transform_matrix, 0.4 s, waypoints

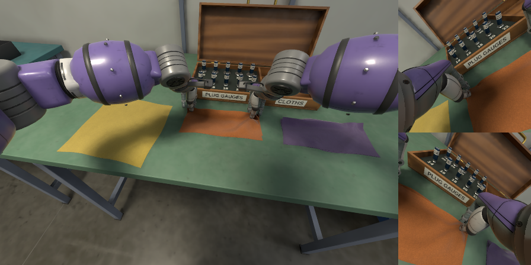R 614 -100 23, -1 0 -100, 100 1 -1, 0, tips 13 36 124, 21 49 125, 4 51 125, -13 47 122. L 616 105 23, 1 0 -100, -100 1 -1, 0, tips 17 -37 124, 22 -51 126, 4 -46 123, -13 -47 122. Base. Head 9 49. Camera 184 12 387, 65 10 -75, 15 -99 0
right matrix: -0.015 1.000 -0.007 0.614 1.000 0.015 0.003 -0.100 0.003 -0.007 -1.000 0.023; gripper: 0.000; thumb: 0.013 0.036 0.124; index: 0.021 0.049 0.125; middle: 0.004 0.051 0.125; ring: -0.013 0.047 0.122
left matrix: -0.009 -1.000 0.012 0.616 -1.000 0.009 -0.003 0.105 0.003 -0.012 -1.000 0.023; gripper: 0.000; thumb: 0.017 -0.037 0.124; index: 0.022 -0.051 0.126; middle: 0.004 -0.046 0.123; ring: -0.013 -0.047 0.122
base: 0.000 0.000 0.000
head: 0.151 0.850

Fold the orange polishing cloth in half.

right matrix: -0.015 1.000 -0.004 0.615 1.000 0.015 0.004 -0.099 0.004 -0.004 -1.000 0.022; thumb: 0.019 0.068 0.109; index: 0.019 0.030 0.116; middle: 0.005 0.042 0.121
left matrix: -0.009 -1.000 0.014 0.617 -1.000 0.009 -0.002 0.105 0.002 -0.014 -1.000 0.022; thumb: 0.019 -0.068 0.110; index: 0.018 -0.029 0.116; middle: 0.005 -0.041 0.120
